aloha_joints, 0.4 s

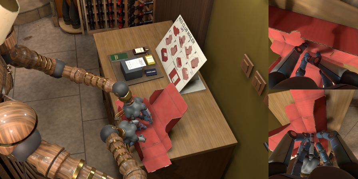R joints 49 76 -128 131 12 -62 -17, 566 -73 896, 57 28 -77, -56 82 -11, 36, tips 0 -28 178, 30 -2 180, 0 27 178, -27 0 178. L joints 48 37 -92 107 28 -79 21, 652 29 829, 36 -22 -91, -75 50 -42, 0, tips 0 -28 160, 32 -6 189, -1 -36 190, -31 -4 190. Torso joints 412. Base. Camera 224 -901 2329, 24 59 -77, 93 -38 0
[0.839, 0.638, -1.613, 1.873, 0.486, -1.380, 0.362, 0.00, 0.000, -0.028, 0.160, 0.032, -0.006, 0.189, -0.001, -0.036, 0.190, -0.031, -0.004, 0.190, 0.852, 1.330, -2.229, 2.287, 0.206, -1.081, -0.297, 0.18, 0.000, -0.028, 0.178, 0.030, -0.002, 0.180, 0.000, 0.027, 0.178, -0.027, 0.000, 0.178, 0.412, 0.000, 0.000, 0.000]

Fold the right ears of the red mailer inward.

[0.830, 0.636, -1.611, 1.842, 0.501, -1.374, 0.354, 0.00, 0.000, -0.029, 0.159, 0.031, 0.007, 0.189, -0.001, -0.034, 0.190, -0.039, 0.010, 0.191, 0.873, 1.512, -2.120, 2.331, 0.599, -1.050, -0.302, 0.46, 0.000, -0.057, 0.179, 0.058, 0.000, 0.178, 0.000, 0.057, 0.179, -0.057, 0.000, 0.179, 0.411, 0.000, 0.000, 0.000]
